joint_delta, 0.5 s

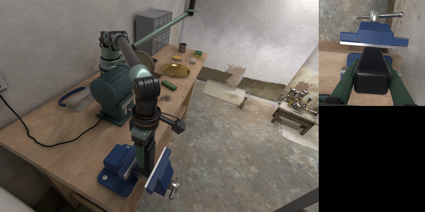R joints -2 68 25 83 136, 607 18 1023, 7 0 -100, 71 -70 5, 50. Camera 844 -66 1436, -69 32 -65, 35 93 9

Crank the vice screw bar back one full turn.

R495494504477515530
